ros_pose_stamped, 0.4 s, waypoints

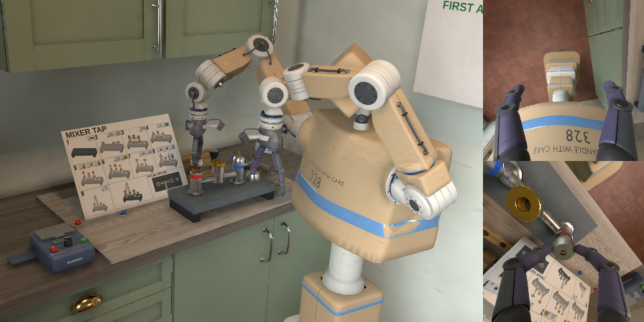R 284 -483 201, 0 0 -100, 56 83 0, 35, tips 0 -26 146, 0 25 146. L 284 -32 307, 0 0 -100, 0 -100 0, 126, tips 0 75 146, 0 -74 147. Base. Camera 994 1107 864, -45 -82 -35, -88 47 6
right_pose: {position: {x: 0.2836, y: -0.4832, z: 0.2005}, orientation: {x: -0.295, y: -0.955, z: 0.000, w: 0.000}}
right_gripper: {position: 0.0348}
right_thumb: {thumb_x: 0.0000, thumb_y: -0.0262, thumb_z: 0.1458}
right_index: {index_x: 0.0000, index_y: 0.0253, index_z: 0.1461}
left_pose: {position: {x: 0.2837, y: -0.0323, z: 0.3066}, orientation: {x: -1.000, y: 0.000, z: 0.001, w: 0.001}}
left_gripper: {position: 0.1261}
left_thumb: {thumb_x: 0.0000, thumb_y: 0.0746, thumb_z: 0.1460}
left_index: {index_x: 0.0000, index_y: -0.0741, index_z: 0.1465}
base: {forward: 0.0000, left: 0.0000, turn_left: 0.000}

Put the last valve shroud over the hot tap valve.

right_pose: {position: {x: 0.2838, y: -0.4831, z: 0.1903}, orientation: {x: -0.295, y: -0.955, z: 0.000, w: 0.000}}
right_gripper: {position: 0.0200}
right_thumb: {thumb_x: 0.0000, thumb_y: -0.0122, thumb_z: 0.1417}
right_index: {index_x: 0.0000, index_y: 0.0067, index_z: 0.1398}
left_pose: {position: {x: 0.2836, y: -0.0324, z: 0.3066}, orientation: {x: -1.000, y: 0.000, z: 0.001, w: 0.001}}
base: {forward: -0.0002, left: -0.0001, turn_left: 0.000}
